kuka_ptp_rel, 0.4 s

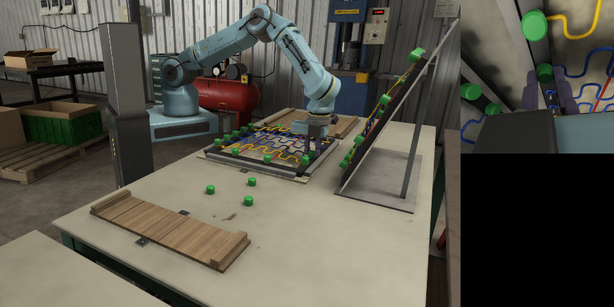R joints 55 60 -29 75 15 61 42, 275 -590 39, 0 0 -100, -51 86 0, 21. Torso joints 545. Base. Camera -365 -1263 375, 43 83 -36, 89 -46 0

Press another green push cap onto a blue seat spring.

PTP_REL {A1 0.06, A2 -0.29, A3 -0.07, A4 0.06, A5 -0.18, A6 0.26, A7 -0.14}
GRIP(31.9)
